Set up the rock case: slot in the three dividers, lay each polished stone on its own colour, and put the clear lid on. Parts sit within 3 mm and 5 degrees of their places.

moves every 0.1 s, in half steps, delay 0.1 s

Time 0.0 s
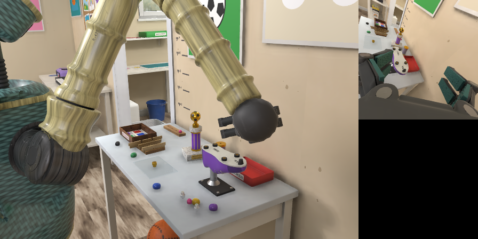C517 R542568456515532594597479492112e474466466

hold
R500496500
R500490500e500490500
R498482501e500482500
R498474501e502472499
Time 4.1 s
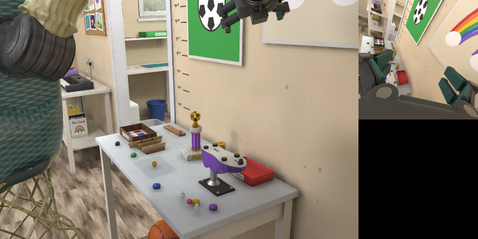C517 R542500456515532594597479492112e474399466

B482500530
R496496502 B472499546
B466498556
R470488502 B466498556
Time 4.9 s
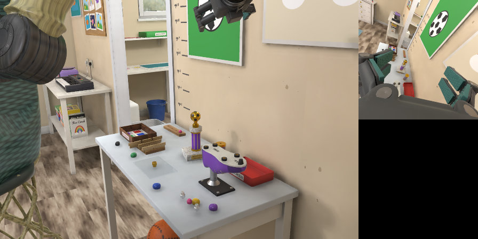C517 R526500482494532594597478514112e452397477

R503500488
hold
hold
hold
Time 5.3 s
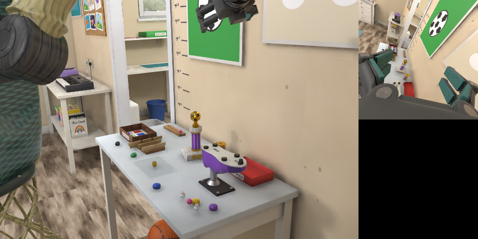C517 R527500479494532595597479514112e453397477

hold
hold
hold
hold
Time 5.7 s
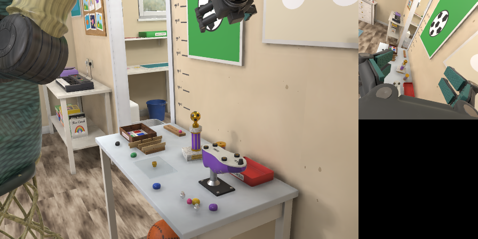C517 R527500480494532595597479514112e452397477

R496500502
Re544504461
Re542496441
Re541492433
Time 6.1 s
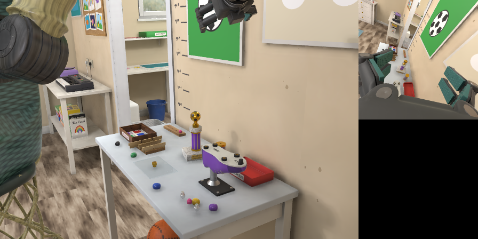C517 R527500480493532594597479514112e452397475

Re538494432
R495502504500500500460e540498440
R492508512500500500460e544510475
R487514521497502499460e547520513
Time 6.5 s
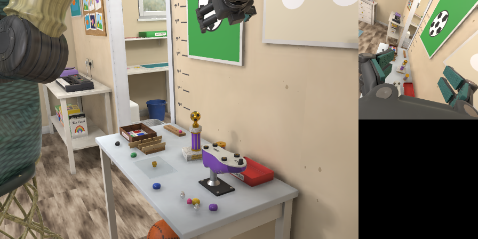C517 R527501480493532595597479514100e451393465

R480530539496502500460e543522530
R472544556496504500460e539522536
R465554565489510500500e524526551
R460560574485516500500e506528569
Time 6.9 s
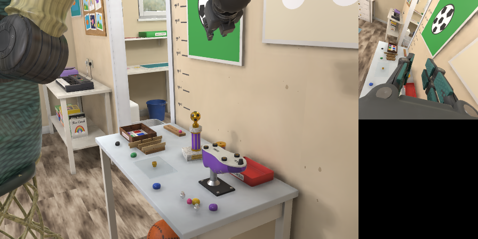C517 R522509489496535594597479512030e450395473

R458562579483518501500e493532581
R458562581479520502500e480536585
R458562579480520504500e472540588
R457562577480520504500e474532567
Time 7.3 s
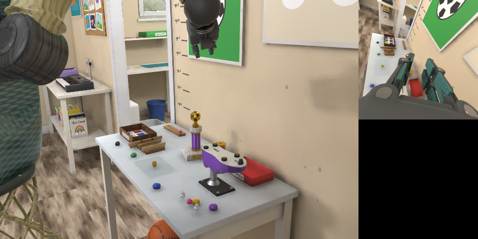C517 R514523506508548587598482501030e439400493

R459562578480520504500e472526551
R459560578481520506500e483510520
R458562579481520506500e501492487
R458560579481520506500e520484470
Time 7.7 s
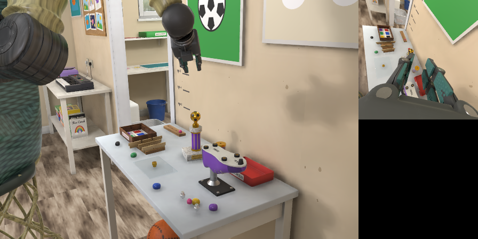C517 R506537523518561577598485488030e422406507

R459558576482520508500e535484470
R459558576482520508500e542492482
R458558581482522508500e544502496
R456560582482522510500e546510511
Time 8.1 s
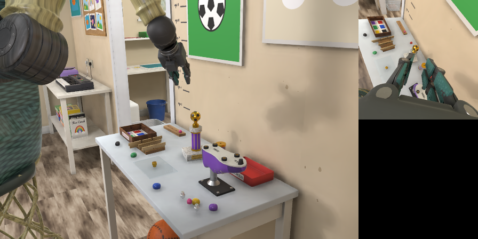C517 R497551540526573564596488475030e418403504

R456560582483520512500e555516516
R458560579483520512500e560520518
R459560576485520511500e560524524
R458558574485520511500e561530531
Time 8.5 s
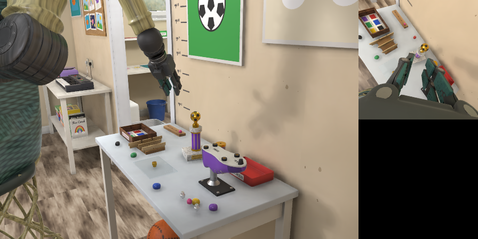C517 R488565558529583549592491461030e419407510

R459560572486520513500e557534537
R458560570486520513500e553542543
R460560569486520513500e548548547
R460560569487522514500
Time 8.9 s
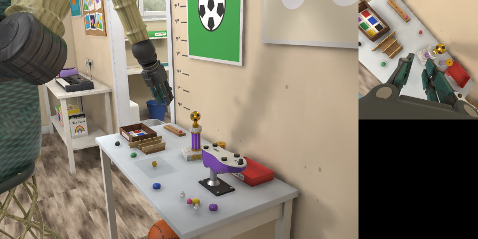C517 R479578575527590533585494448030e423416519

R461560567487522516500e565556546
R462560564487522516500e584560540
R467558560489522515500e601570538
R466560562489522515500e612582537
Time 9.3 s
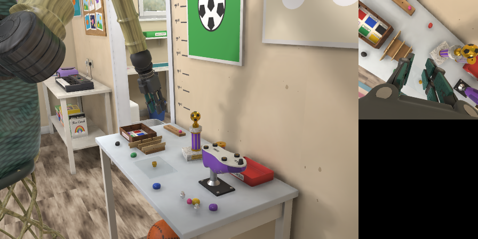C517 R470592592521596518575496434030e432426529

R458564570489520515500e622596535
R456566575489522515500e612608537
R458568574490522517500e591616540
R458568570490522517500e583624536
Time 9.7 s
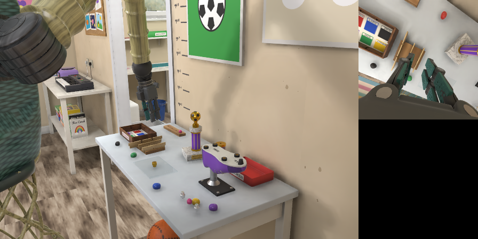C517 R463606607511599507563498422030e453444536

R461566562493518514500e562622534
R470560552497514512500e546616531
R474550537499510509500e536600524
R481542528e522582521
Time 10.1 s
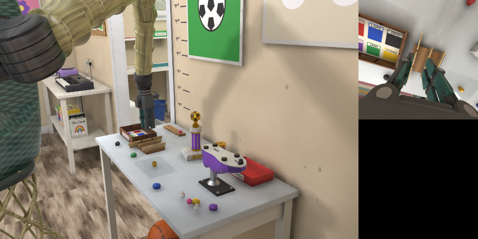C517 R456620621501600500552499415030e465466543

R486530517501500502500e507558517
R490518507e501540513
R496506500e503528507
Re507526506
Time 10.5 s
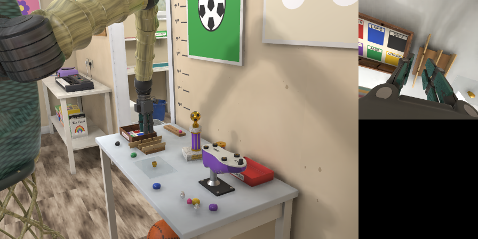C517 R454626625500600499551499414030e467475545

hold
hold
hold
hold
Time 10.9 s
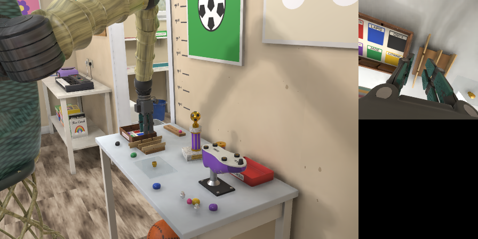C517 R454626624500600500552500414030e467476545

hold
R497500497
R495500498
hold
hold
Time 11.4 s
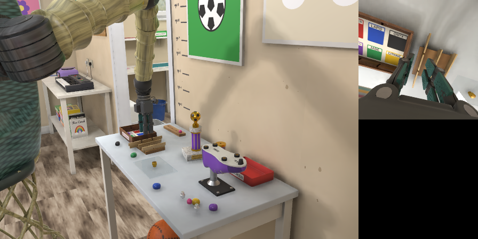C517 R453626624500600500552500414030e467475545

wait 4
R498512494
R500524489
R498538486
R498546486
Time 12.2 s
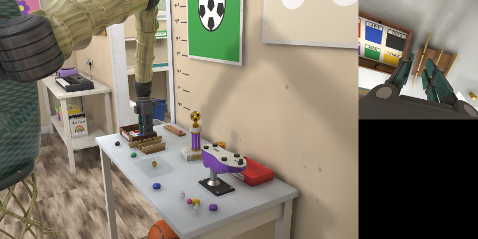C517 R453628623500600500551500414030e467477546

R499544492502498499500
R499534498
R498518496
hold
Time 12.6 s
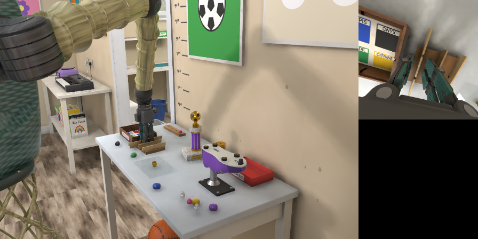C517 R454638622500600500552500415030e467483548

R497500499
hold
R497500499500500500470
hold
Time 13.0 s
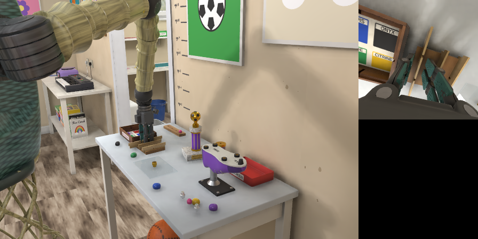C517 R454638622500600500552500415030e467483548

hold
hold
hold
hold
R497488499
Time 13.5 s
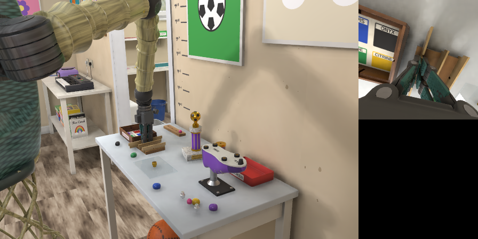C517 R454638622500600500552500415003e467483548

R497474499
R497452499499494498500
R497438499499486498500e511478489
R494442502500476500500e516484487
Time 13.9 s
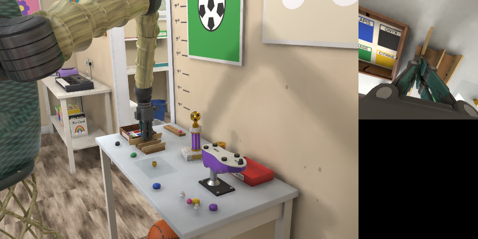C517 R454632622500600500554500416003e467479546

R493454505500466500500e523500488
R495460509498462501500e524510490
R492462512498462501500e523514492
R487466516500462500500
